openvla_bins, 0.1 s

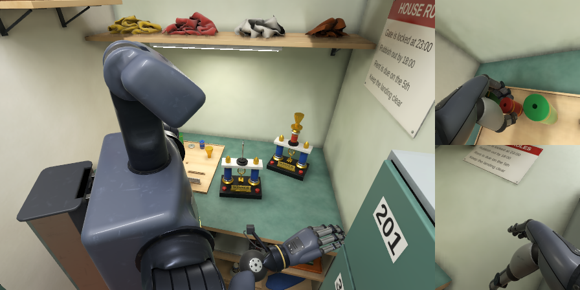R 301 279 639, 82 32 48, 51 -79 -35, 96, tips 15 -12 123, 21 106 124, 4 106 125, -13 107 122, -28 104 102. L -301 -48 1414, 1 83 55, 47 48 -74, 23, tips 16 -28 124, 24 -65 125, 6 -66 125, -9 -40 61, -21 -39 55. Base. Camera 1602, -1 -83 -55

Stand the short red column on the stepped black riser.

128 128 128 128 128 128 255 128 128 128 128 128 128 128 128 128 128 128 128 128 128 128 128 123 125 128 128 128 21 128 127 128 128 128 128 128 128 128 128 128 128 128 128 127 128 128 128
